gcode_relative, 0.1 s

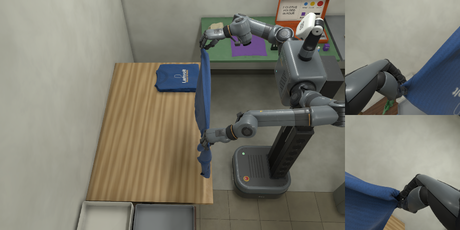R 551 -78 709, 48 1 -88, 88 2 48, 0, tips 15 39 124, 24 52 125, 6 50 126, -13 48 121. L 540 447 615, 27 0 -96, -96 -2 -27, 2, tips 14 -36 124, 24 -54 125, 6 -55 126, -13 -47 121. Base. Camera 618 1104 1758, 6 -58 -81, -100 -4 -5

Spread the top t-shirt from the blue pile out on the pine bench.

T1 G91 G1 X0.0 Y0.0 Z0.0 A0.0 B0.0 C0.0 S0.6
T2 G91 G1 X0.0 Y0.0 Z0.0 A0.0 B0.0 C0.0 S0.0
M100 (base) -12.2 0.0 0.0
